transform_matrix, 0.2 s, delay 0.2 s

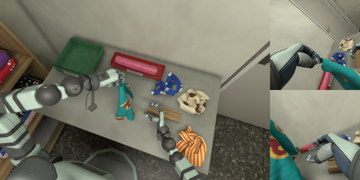R 484 -157 137, 24 96 -10, 96 -23 16, 42, tips 12 12 104, 18 67 105, 4 67 105, -10 67 102. L 482 -18 363, 33 -28 -90, -69 58 -43, 0, tips 13 -37 102, 18 -49 105, 3 -47 104, -11 -44 102. Base. Camera 220 -182 957, 39 15 -91, 34 -94 -1
right matrix: -0.129 0.961 0.244 0.484 0.131 -0.228 0.965 -0.157 0.983 0.156 -0.096 0.137; gripper: 0.042; thumb: 0.012 0.012 0.104; index: 0.018 0.067 0.105; middle: 0.004 0.067 0.105; ring: -0.010 0.067 0.102
left matrix: -0.641 -0.693 0.331 0.482 -0.768 0.578 -0.276 -0.018 0.000 -0.431 -0.902 0.363; gripper: 0.000; thumb: 0.013 -0.037 0.102; index: 0.018 -0.049 0.105; middle: 0.003 -0.047 0.104; ring: -0.011 -0.044 0.102
base: 0.000 0.000 0.000

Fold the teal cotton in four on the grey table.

right matrix: 0.006 0.943 0.334 0.491 0.017 -0.334 0.942 -0.141 1.000 0.000 -0.018 0.136; gripper: 0.041; thumb: 0.013 0.012 0.104; index: 0.018 0.066 0.105; ring: -0.010 0.066 0.102
left matrix: -0.641 -0.693 0.331 0.482 -0.768 0.578 -0.276 -0.017 0.000 -0.431 -0.902 0.363; thumb: 0.014 -0.045 0.099; index: 0.017 -0.041 0.102; ring: -0.011 -0.045 0.102
